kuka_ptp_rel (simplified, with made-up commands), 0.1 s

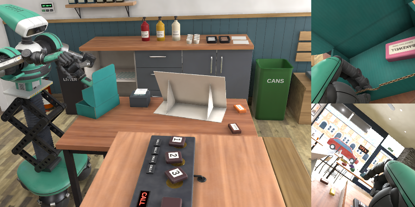R joints 83 95 -58 128 53 -33 49, 533 -304 386, 68 12 -72, 71 12 69, 55, tips 15 -1 124, 15 94 125, 6 43 74, -10 40 66, -21 39 60. L joints 60 37 -75 127 25 -94 78, 420 38 63, 0 1 -100, -100 2 0, 0, tips 14 -41 124, 23 -52 124, 5 -56 125, -10 -43 56, -22 -42 51. Torso joints 240. Base. Camera 1300 -1523 814, -25 87 -43, 97 25 -5

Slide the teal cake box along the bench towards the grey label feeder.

R: PTP_REL {A1 -0.01, A2 -0.08, A3 -0.01, A4 -0.05, A5 -0.03, A6 -0.03, A7 -0.01}
R: GRIP(54.3)
L: PTP_REL {A1 0.00, A2 0.01, A3 0.01, A4 -0.05, A5 0.02, A6 0.05, A7 -0.02}
SET_base({forward -2.2, left 12.9, turn_left -1.03})
